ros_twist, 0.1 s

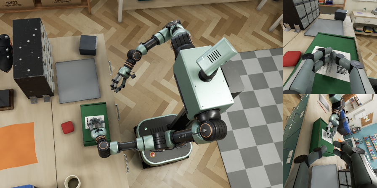R 424 -191 194, 62 69 -36, 55 -5 84, 15, tips 0 -17 145, 12 16 147, -12 16 146. L 582 -53 100, 9 -88 -47, -100 -10 -1, 0, tips 0 9 143, 12 -2 145, -12 0 144. Base. Camera 593 444 1652, -20 -36 -91, -96 24 11

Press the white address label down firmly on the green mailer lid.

right_twist: {linear: {x: 0.000, y: 0.000, z: 0.000}, angular: {x: 0.00, y: 0.00, z: 0.00}}
right_gripper: {position: 0.039}
right_thumb: {thumb_x: 0.000, thumb_y: -0.054, thumb_z: 0.000}
right_index: {index_x: 0.000, index_y: 0.054, index_z: 0.000}
right_middle: {middle_x: 0.000, middle_y: 0.054, middle_z: 0.000}
left_twist: {linear: {x: 0.000, y: -0.001, z: 0.049}, angular: {x: 0.00, y: 0.00, z: 0.00}}
left_gripper: {position: 0.013}
left_thumb: {thumb_x: 0.000, thumb_y: 0.069, thumb_z: 0.002}
left_index: {index_x: 0.000, index_y: -0.092, index_z: 0.009}
left_middle: {middle_x: 0.000, middle_y: -0.091, middle_z: 0.008}
cmd_vel: {linear: {x: 0.000, y: 0.000}, angular: {z: 0.00}}
